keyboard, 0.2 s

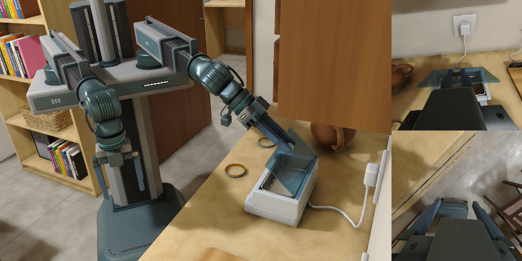R -233 548 700, 0 100 0, -97 0 -26, 80. L 186 460 716, 67 63 -38, -49 0 -87, 19. Camera 625, -4 49 87, 100 9 0

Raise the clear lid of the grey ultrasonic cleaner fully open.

L> d2 r2 s1 l1 z11
